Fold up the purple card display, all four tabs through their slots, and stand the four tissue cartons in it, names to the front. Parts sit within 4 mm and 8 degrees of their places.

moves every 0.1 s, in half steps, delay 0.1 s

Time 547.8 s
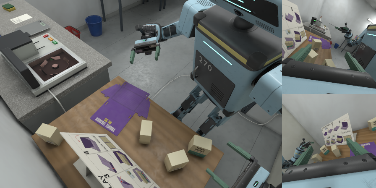C552 R508618395484507401407534517110e541656509 L570635295433507574571476567110e673653289

hold
B500499501
B499496503
B497491506
B496486509
B495481513
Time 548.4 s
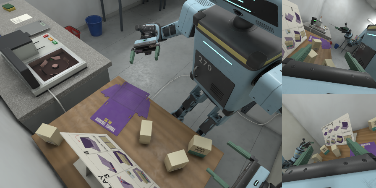C552 R508618395485507401407534516110e540656510 L571635296432507573570476567110e674653292

B494477515
B493474518
B492471520
B492469522
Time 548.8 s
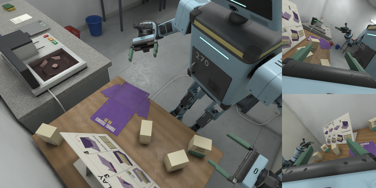C552 R506618401490507401407534512110e533656516 L574635304429507570567476570110e677653304

B491466523
B491464524
B491463525
B490462526
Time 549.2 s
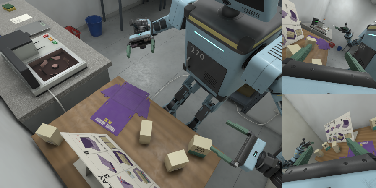C552 R504618408497507400406534506110e522656525 L578635316424507565562476575110e680653323

B490462526
B490463526
B491464525
B491465524
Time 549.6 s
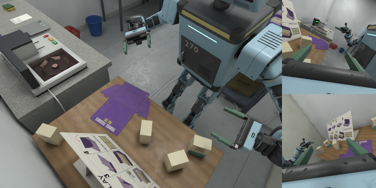C552 R500618416504507400406534498110e510656534 L582635331419507559556476579110e683653345

B492468522
B492471520
B493473518
B494477516
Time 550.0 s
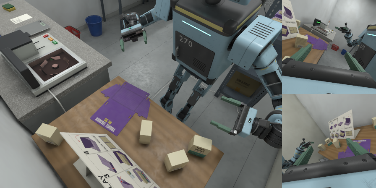C552 R496618423511507401406534492110e498656541 L583634343416507553550476583110e684653365

B495481514
B496485511
B497489507
B498494504
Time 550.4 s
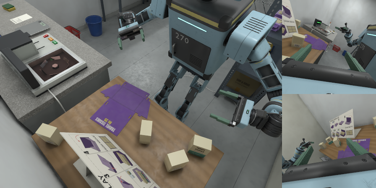C552 R494618426515507401407534488110e491656545 L584634351413507549547476585110e684653376

hold
hold
hold
hold
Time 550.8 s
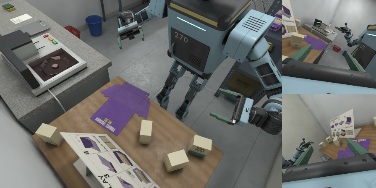C552 R494618427516507402407534487110e489656546 L585635352413507549546476586110e684653378

hold
R483502485506506502460 L482508505500500494460
R464504466512514505460 L461518508501498486460
R445506451518520505460 L443526509503498480460
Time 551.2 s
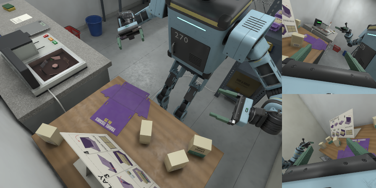C552 R493618426514509401406533489109e488656544 L583635352413508549546475585106e684653378

R433506444522524505460 L433532510503498478468
R425506445526526506460 L427534512505498476500
R421506451526526506460 L425534513505498476500
R418508459526526506460 L425534513506498474500
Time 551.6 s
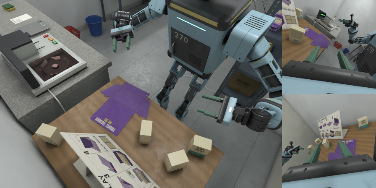C552 R479619414497524403405530510051e479654528 L569642355415521548540466585060e680647368

R420512465526526504463 L425534513506496474500
R429522476526528502500 L423532513504494474500
R443534488526528502500 L421532515504494474500
R458548501524526501500 L421528517502492474500
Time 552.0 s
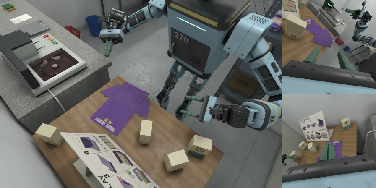C552 R462622407478542412409523534000e472648515 L553649358419534548531456584060e669644356

R471560508524526499500 L423526517500490472500
R485572517526528498500 L425524517498488472500
R495580524526528498500 L425522517496488472500
R502586528524526497500 L429518516492486471500
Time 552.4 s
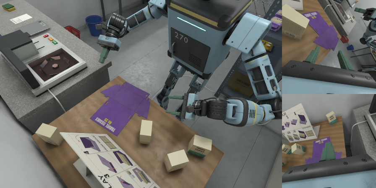C552 R455635408462557427418515555000e472648510 L536655361424550542516451586060e652646349

R506590528524526495500 L433514516490484473500
R508590529524526493500 L437512520488482473500
R506590526522524493500 L439514522485480475500
R499584518518520495500e510514499 L440514524483478479500
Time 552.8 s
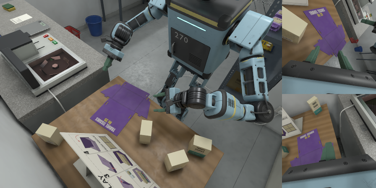C552 R456654414452570448431506572000e475653510 L522658365432567531496455589060e632646346

R494578508514514497500e498498502 L442512529479478481500
R488558499508508498500e496494502 L446510531477476487500
R486538493502504498500 L452508531475474490500
R494520494 L460508534472474494500
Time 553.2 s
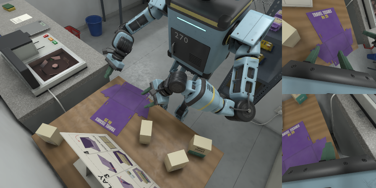C552 R455670416448576461440500580000e476655510 L509661371439579509475470592060e612645348

L464506534470476496500
R500500500 L468508534470478498500
L468508530470478498500
L468518524472480498500e438492534
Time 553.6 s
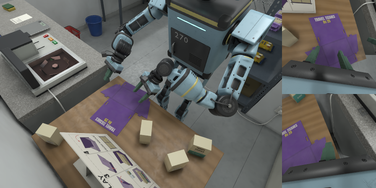C552 R454673416449577461440500580000e477655510 L501663378443580481458491590060e596645354

L469526514476482501500e447482523
L474536494486488501500e472478506
L483540481494496500500e492482494
L491524483e500488492
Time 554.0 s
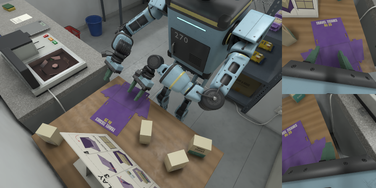C552 R454673416449577462440500580000e477655510 L494669381447575461446506584060e585642359

hold
hold
hold
R498520502 L494522496e500496498
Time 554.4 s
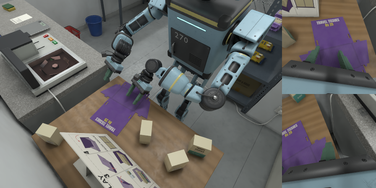C552 R454673416449577461440500580000e477655510 L493672379447575460446506584060e585641358

R498542502 L491544491e500492496
R498554502500502500500 L489554489500502500500e502502500
R500552502 L491552491e504514506
R500544502 L496546496
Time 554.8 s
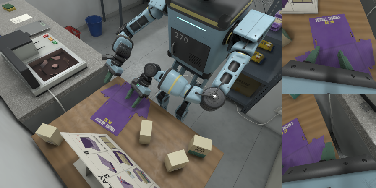C552 R453680416448577462441500581000e479657511 L491679378447575461447506584060e585640358

R500530500 L498532500
R500514500 L500520502
hold
L502520500
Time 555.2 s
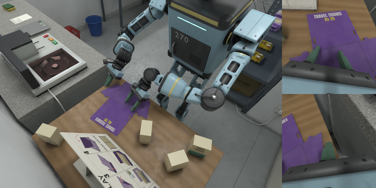C552 R453686416448576461441500581000e480659513 L490684377445574461447505585059e586643359

hold
R502508498
R506508492e495496490
R511506485502502498500e491492483 L500520500
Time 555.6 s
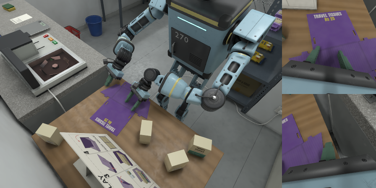C552 R453686416447576461441500581000e480659513 L490684377445574461447504585059e586643359

R513506481e493494482
R513506483e497498486
R507504486
R505500490
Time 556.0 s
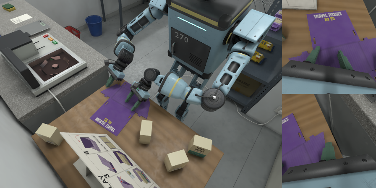C552 R455686414446576463442499582000e479658510 L490684377445574461447504585059e586643359

R502496492
R502488492498496498500
R505476490
R507470488498494498500
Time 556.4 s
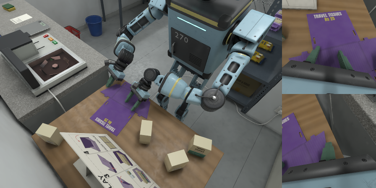C552 R455685414447577463442499581000e478657509 L490684377445574461447504585059e586643358

R511470485498490498500
R513472483498490498500
R515474481498488500500
R519478479498484500500
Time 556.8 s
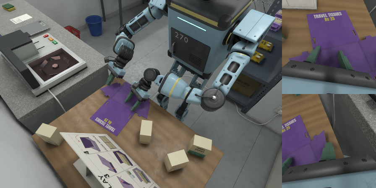C552 R457679413449577461438499579000e477655508 L490684377445574461447505585059e586643358

R521482477498482498500
R522486475498482498500
R524492473498480498500
R524496473498478496500
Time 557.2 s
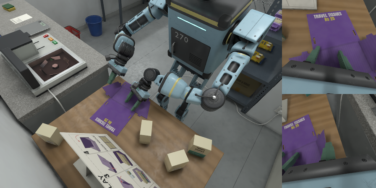C552 R460674410453576455430499571000e476654507 L490684377445574461447505584059e586643359

R524500473500478496500
R524504473500476498500
R521500477500476500500
R519498485500478500500
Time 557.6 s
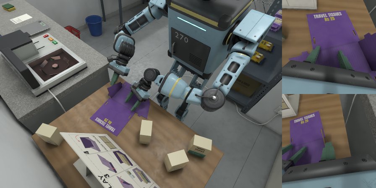C552 R466673405462577448419500559000e475653506 L490684377445574461447504585059e586643358

R513500491
hold
R500500498498498498500
hold
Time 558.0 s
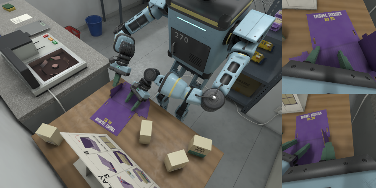C552 R468672403467577445414499551000e475652506 L490684377445574461447505585059e586643358

hold
R499486510504500500540
R497474520508500498540
R482482505514498499540
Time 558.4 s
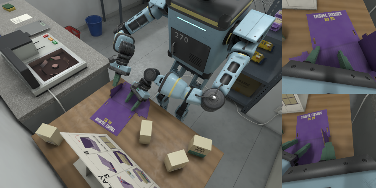C552 R469671404467577445414500551006e474652507 L490684377445574461447505585059e586643358

R465506486522498497540 L502516500
R463534476518498497540 L502496500
R473558478510498499540 L506472500500496496500
R485564485504500500540 L514464499500484502500e490476493
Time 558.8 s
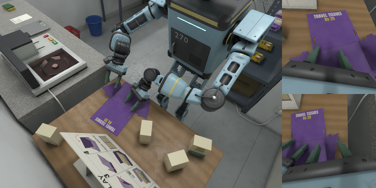C552 R463672402469584455413495549064e472648501 L491684377446575461447505585060e586643358

R493558492502500500532 L526476496500472506500e491474491
R498550496 L532492494500468506500e492480496
R498536498 L533500492502466506500e492484498
R498518498 L532496494500466508500e492484498
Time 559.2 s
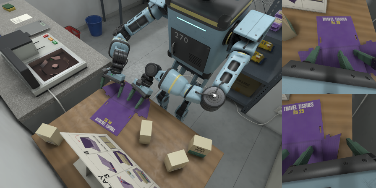C552 R461684400470585457413494548110e475652500 L495679376451573453433503574060e584638357

R500516502 L534500494500468508500e490486499
L530500494500468508500e488486501
L531500492500466508500e486484503
L532498494498466508500e486484503
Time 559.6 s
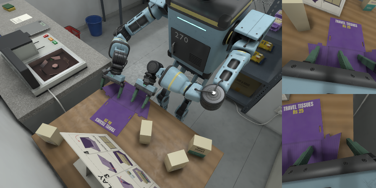C552 R461685400471584455413495548110e475652500 L502678375459570442417498556060e582635356

L532496494498468506500e484486505
L532498494498468506500e484486505
L530502494496468506500e484486507
R500514502 L522518497496476506500e485492509
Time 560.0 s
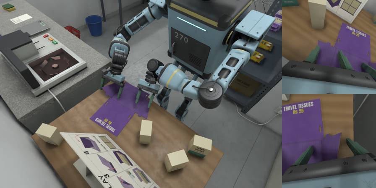C552 R461685400471584455413496548110e475652500 L510678374471567432406494533060e579632357

L512536499498484504500e485496511
L504540498e485494509
L498530498e488488505
L498518498e494490504
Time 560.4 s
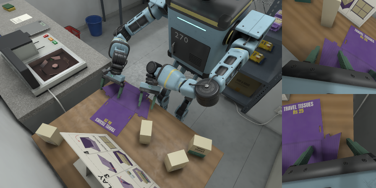C552 R461685400471584455413496548110e475652500 L513683374478565427403491521060e576630359

hold
hold
hold
L490506499502500500500
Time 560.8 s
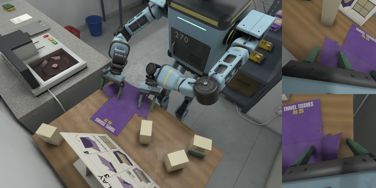C552 R461685400471584455413496548110e475652500 L513685373479565427403491521060e575628360

R500516502 L482506501502498500500e485492509
L478504501e481484509
L480504501e486484507
L486502499e490486503
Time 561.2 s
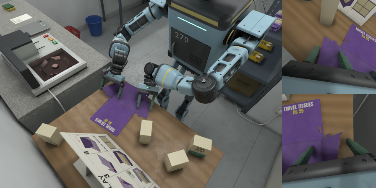C552 R461685400471584454413496549109e475652500 L511685374481565427402492519061e573626361

L488500499e492484502
L490494501e494480500
L488486501e494474500
L488478505500506502500e492464500
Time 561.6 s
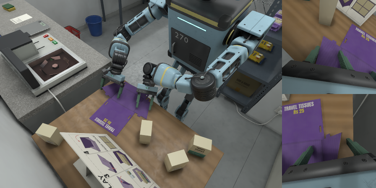C552 R461685400471584455413496549109e475652500 L510685373481565427402493519061e571623362

L488472507500508502500e490458499
L483470511502510502500e492464500
L481472513504510502500e496474498
L477476515508514500500
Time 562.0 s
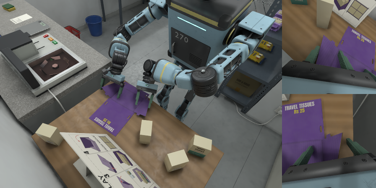C552 R460685400471584455413496549109e475652500 L509679374478565427403492523061e569615362

R502516500504500502500 L475480517514516497500
L471486518516518495500
L471490518516520495500
L477498513
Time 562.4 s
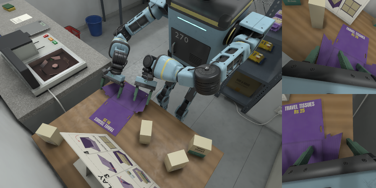C552 R461685400470584455413496549109e475652501 L506674377474571434405494531062e570611360

L484504507506508502500
hold
L490510501
L488510503506504502500
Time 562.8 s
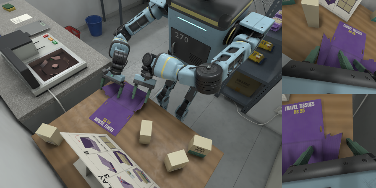C552 R461685400470584454413496549109e475652501 L504672378472573438407495536061e570609360

L475510511512514497500
L467510518519526491460
L481524511521532487460
L500544498519530485460
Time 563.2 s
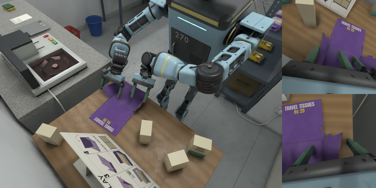C552 R461685400470584454413495549109e475652500 L502671380472578444410498543057e570608359

L503566490519520487474
L495584490516510493500
R492506496500500498500 L492504496500500500500
hold
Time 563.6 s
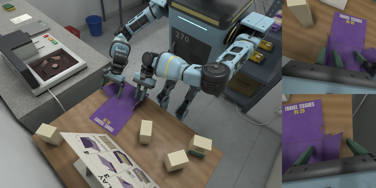C552 R461685400469584454413495550109e475652500 L503671380473583452416503553024e573606357

R494504496502500502500 L490506497504502502507
L496508496504502502500
hold
hold
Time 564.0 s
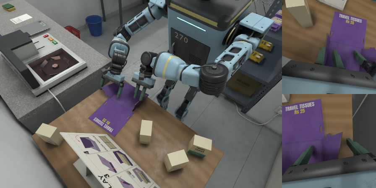C552 R460685399470584454413497550110e475652501 L502671380473584452416503553023e573606357

hold
hold
L500502500
hold
